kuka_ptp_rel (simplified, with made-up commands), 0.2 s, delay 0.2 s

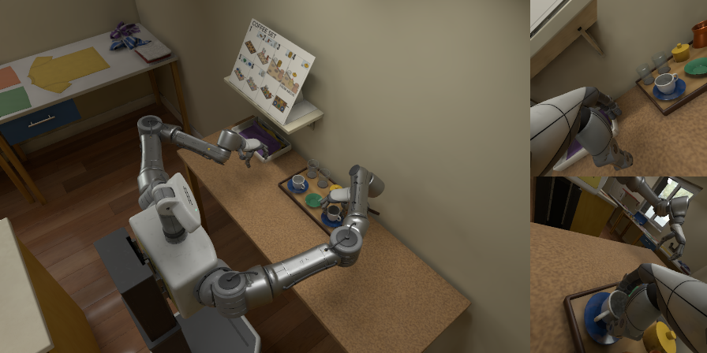R joints 84 33 -73 57 130 -86 -88, 695 -79 64, -3 6 -100, -58 81 7, 46, tips 13 19 134, 26 80 135, 7 82 135, -11 46 60. L joints 49 83 -53 136 45 -69 74, 588 318 128, 10 1 -99, -99 -1 -10, 71, tips 11 -7 134, 25 -94 136, 7 -94 136, -11 -44 72. Torso joints 652. Base. Camera -116 -690 1360, 40 54 -74, 79 -61 -1

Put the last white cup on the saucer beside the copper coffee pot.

R: PTP_REL {A1 -0.25, A2 0.14, A3 0.00, A4 0.28, A5 -0.11, A6 0.17, A7 -0.05}
R: GRIP(31.6)
L: GRIP(71.0)
